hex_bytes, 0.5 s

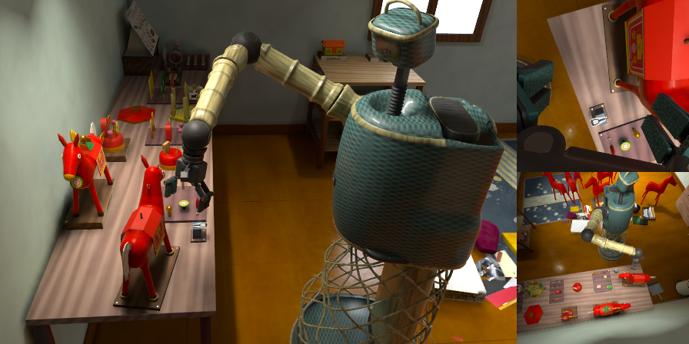R -190 871 1161, -15 98 -11, -88 -8 46, 112. Base. Camera 1153, 2 54 84, 100 -4 0

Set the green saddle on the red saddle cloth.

31AA7C91B6BA968BBA449800800800
